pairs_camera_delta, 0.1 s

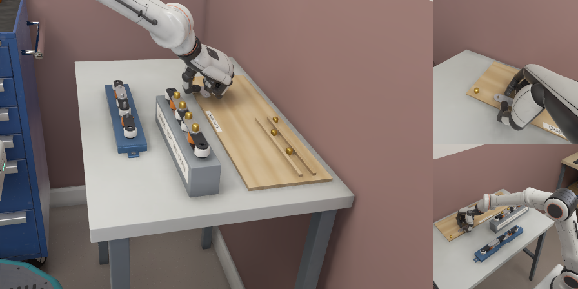R -37 -147 1293, -21 59 78, 94 -10 33, 8, tips 24 45 155, 25 84 157, 9 64 89, -14 60 80, -31 59 73. Base. Camera 1392, 8 -86 -51

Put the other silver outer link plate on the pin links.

position x=+0 y=-2 z=-2 grip=-8 thumb thumb_x=+0 thumb_y=+10 thumb_z=-3 index index_x=+2 index_y=-8 index_z=-4 middle middle_x=+0 middle_y=+0 middle_z=+0 ring ring_x=-1 ring_y=+2 ring_z=-1 little little_x=+0 little_y=+0 little_z=+0 | base forward=+0 left=+0 turn_left=+0.0
